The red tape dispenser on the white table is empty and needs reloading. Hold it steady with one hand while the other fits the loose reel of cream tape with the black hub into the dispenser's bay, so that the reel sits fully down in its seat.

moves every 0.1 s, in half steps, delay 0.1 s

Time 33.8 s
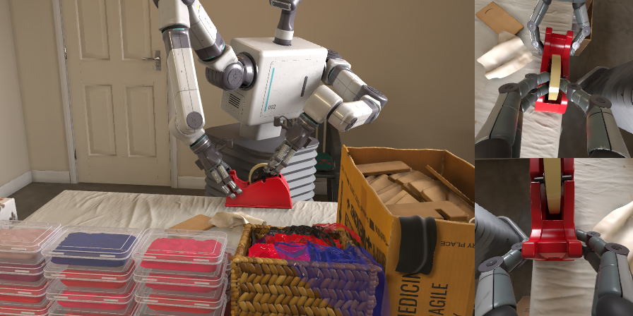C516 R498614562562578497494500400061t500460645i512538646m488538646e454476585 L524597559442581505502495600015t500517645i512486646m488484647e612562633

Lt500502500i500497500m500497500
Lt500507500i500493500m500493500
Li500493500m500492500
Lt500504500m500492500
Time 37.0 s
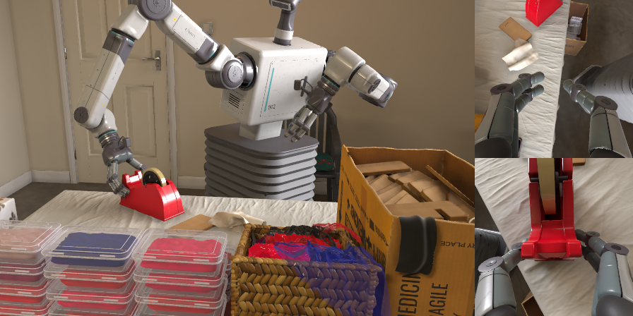C516 R424614558546578459433501426060t500460645i512537646m488538646e436483594 L537572558442581505502495600030t500524645i512477646m488477647e619550633

R495494466500540500500
R496494462500540500500
R499494459500540500500
R501494455500542500500
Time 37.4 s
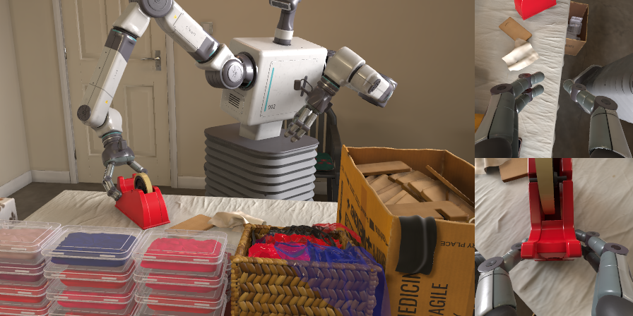C516 R422614552535579449417500444060t500460645i512537646m488538646e437481595 L537572558442581505502495600030t500524645i512477646m488477647e619550633

R501494452500540500500
R501494449499538501500
R499494445499540501500
R501494443499540499500
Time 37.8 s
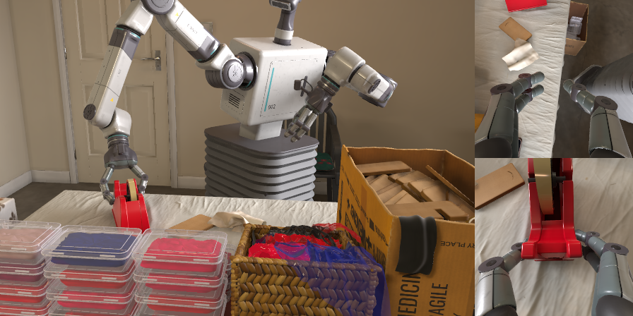C516 R422614541520579442405500468060t500460645i512537646m488538646e438480596 L537572558442581505502495600030t500524645i512477646m488477647e619550632

R498494441500540500500
R497494436500540500500
R494494433499540501500
R492494432499538501500
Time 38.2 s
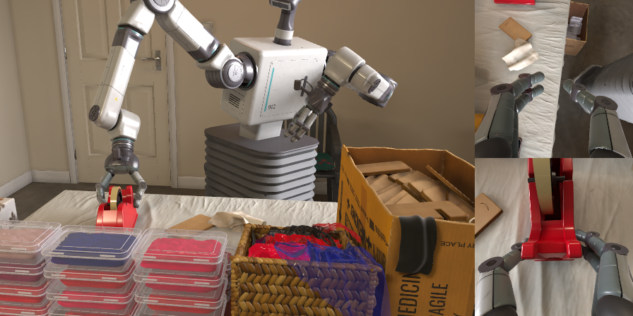C516 R421614528503579439400500495060t500460645i512537646m488538646e438480595 L537572558442581505502495600030t500524645i512477646m488477647e619550632

R490494429500538500500
R488494431499536499500
R485494433497532500500
R484494438499530501500
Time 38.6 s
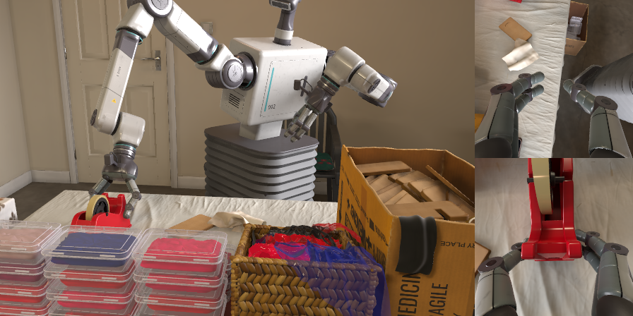C516 R419614513488579440402500520060t500460645i512537646m488538646e437483592 L537572558442581505502495600030t500524645i512477646m488477647e619550633

R484494440499528501500
R485494447500524500500
R485494453499520499500
R484494460497518500500
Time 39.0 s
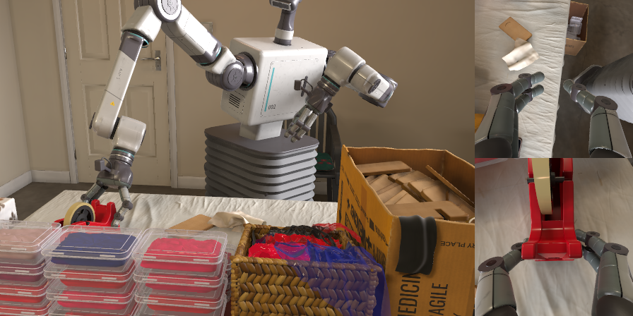C516 R416614501477579443407500537060t500460645i512537646m488538646e444485582 L537572558442581505502495600030t500524645i512477646m488477647e619550632

R486494469499516501500
R490494476499512501500
R496494490
hold
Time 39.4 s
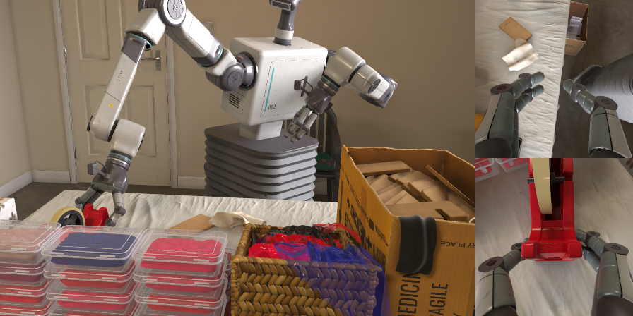C516 R413614495472579445411500546060t500460645i512537646m488538646e447488577 L537572558442581505502495600030t500524645i512477646m488477647e619550633

R499494504500500500500
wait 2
Rt500517497i500487498m500487498
Rt500501500i500499500m500499500
Rt500499500i500501500m500501500
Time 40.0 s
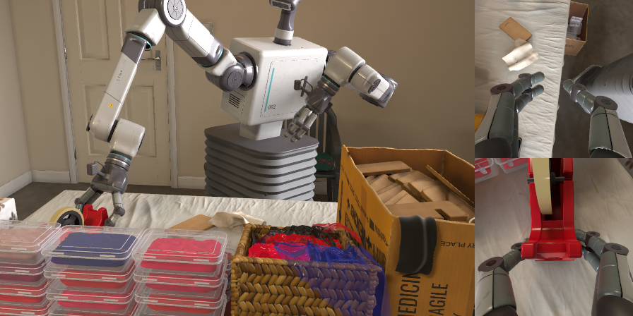C516 R413614495472579445411500546063t500458645i512538646m488539647e448488576 L537572558442581505502495600030t500524645i512477646m488477647e619550633

R500494503t500499500i500502500m500502500
Rt500499500i500502500m500502500
Rt500498500i500503500m500503500
Rt500496500i500505500m500504500
hold
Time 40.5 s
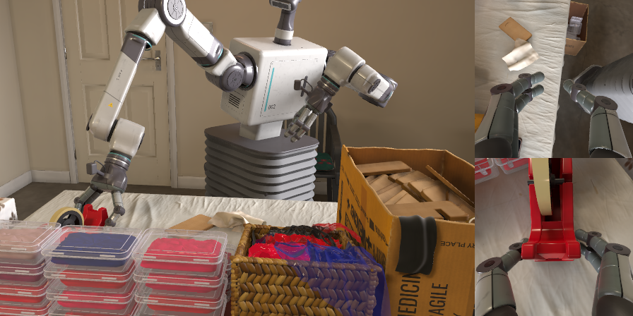C516 R413614495472578445411500546068t500456645i512540646m488541647e448488576 L537572558442581505502495600030t500524645i512477646m488477647e619550633

Rt500499500
hold
R499486501
R497470494501502499500
R492450486504502499500
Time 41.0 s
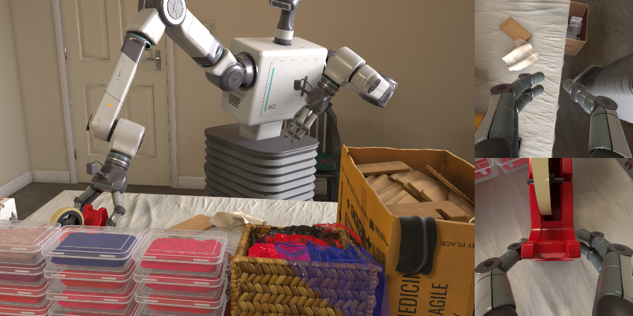C516 R413613495472579445411500546073t500454645i512544646m488544647e447488577 L537572558442581505502495600030t500524645i512477646m488477647e619550633

R489440480504502499500
R486440472504502499500
R485450464
R484462460501502499500
